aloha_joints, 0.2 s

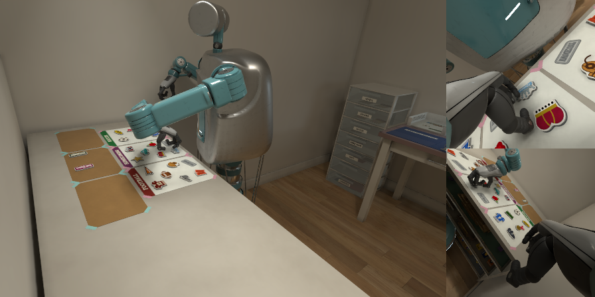R joints -29 45 60 133 92 -89 -33, 285 -410 132, 0 0 -100, 76 65 0, 28, tips 16 17 106, 16 77 108, 6 43 74. L joints 78 11 -97 98 104 -72 -78, 281 -26 1, 0 0 -100, 94 35 0, 18, tips 17 -23 106, 17 -70 107, 6 -44 74. Torso joints 261. Base. Camera 282 1113 535, -20 -89 -41, -98 19 7
[1.356, 0.195, -1.691, 1.714, 1.807, -1.254, -1.356, 0.19, 0.017, -0.023, 0.106, 0.017, -0.070, 0.107, 0.006, -0.044, 0.074, -0.507, 0.784, 1.049, 2.318, 1.613, -1.558, -0.568, 0.29, 0.016, 0.017, 0.106, 0.016, 0.077, 0.108, 0.006, 0.043, 0.074, 0.261, 0.000, 0.000, 0.000]

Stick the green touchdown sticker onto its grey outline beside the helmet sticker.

[1.372, 0.202, -1.674, 1.732, 1.819, -1.264, -1.335, 0.23, 0.017, -0.021, 0.107, 0.017, -0.073, 0.108, 0.006, -0.044, 0.074, -0.507, 0.784, 1.050, 2.318, 1.614, -1.558, -0.568, 0.29, 0.016, 0.017, 0.106, 0.016, 0.077, 0.108, 0.006, 0.043, 0.074, 0.261, 0.000, 0.000, 0.000]
